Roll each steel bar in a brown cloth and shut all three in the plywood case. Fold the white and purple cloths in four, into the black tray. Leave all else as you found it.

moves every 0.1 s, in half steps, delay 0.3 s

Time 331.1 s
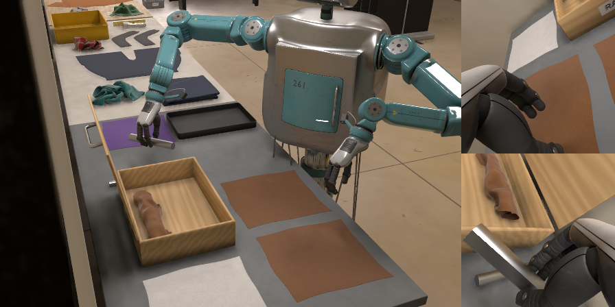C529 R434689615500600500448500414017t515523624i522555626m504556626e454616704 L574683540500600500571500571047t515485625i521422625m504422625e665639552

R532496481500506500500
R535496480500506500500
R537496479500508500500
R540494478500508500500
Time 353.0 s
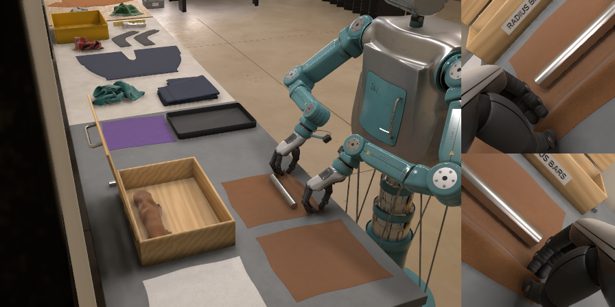C529 R546715611498600499405498470010t516538621i521560623m504565624e565665693 L564715559498600499596502529019t516468622i521435624m504433624e635664509

Rt499490502i500507501m500503501 Lt500501500
Rt499491502i500506501m500503501 L499504497i500499500
Rt500492502i500503501 Lt500502501
Rt500493501 Lt500502501m500500501
R499504502t500498501i500498500m500499500 Lt500501501
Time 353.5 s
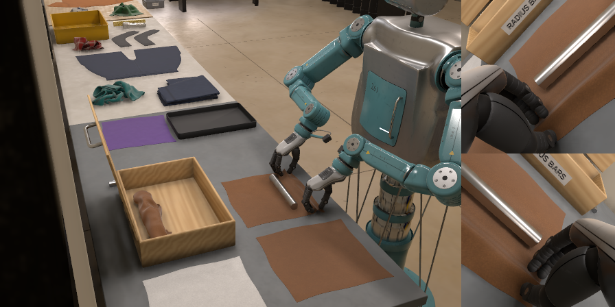C529 R546715611498600499405498470019t515532623i521565625m504566625e565665692 L564715559498600499596502529019t516468623i521436624m504433624e635664509

Lt500498500i500502500m500502500
hold
Lt500499500i500501500m500501500
Rt500502500i500499500 Lt500497500i500502500m500502500
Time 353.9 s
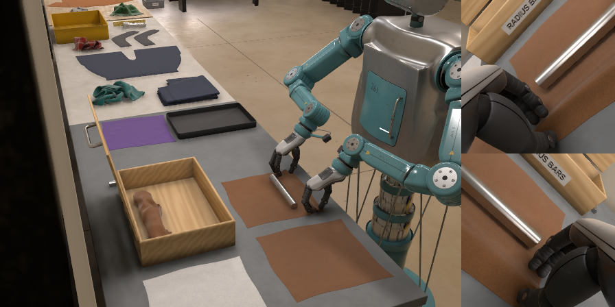C529 R546715611498600499405498470026t515526624i521567625m504567625e565665693 L564715559498600500596502529020t516469624i521435625m504434625e635664509

R498506499t500507498i500496499m500498499 L498504499
Rt500502499i500499500m500499500 Lt500493498i500505499m500503499
R497504501t501508498i500496499m500498500 L496504498t500491497i500506498m500504499
R497504501t501514496i500492498m500496499 Lt500495498i500504499m500502499
Rt502522492i499486495m500493497 Lt500500501i500501500
